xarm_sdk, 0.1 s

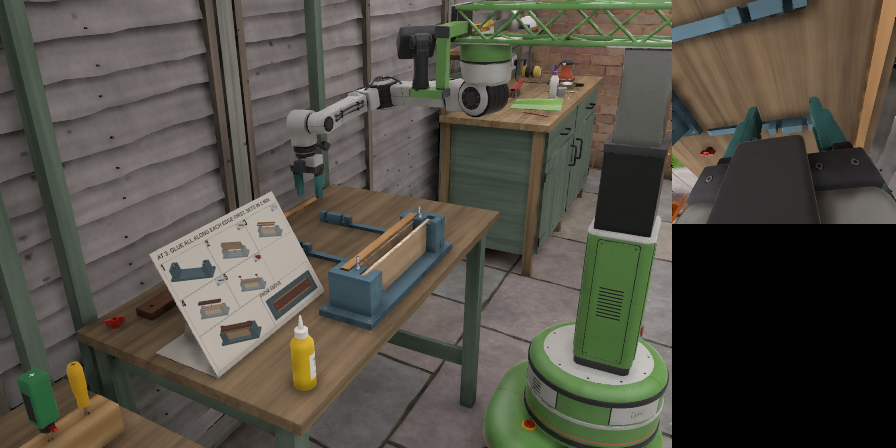R 793 241 151, -6 0 -100, 100 -3 -6, 62. Base. Camera -210 1701 800, 49 -78 -39, -86 -51 -4
arm.set_servo_cartesian([793.0, 241.4, 151.3, -176.6, 0.1, 88.2])
arm.set_gripper_position(564)
base.move(0.0, 0.0, 0.0)

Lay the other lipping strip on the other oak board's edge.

arm.set_servo_cartesian([851.6, 216.3, 148.6, -178.0, 0.0, 88.2])
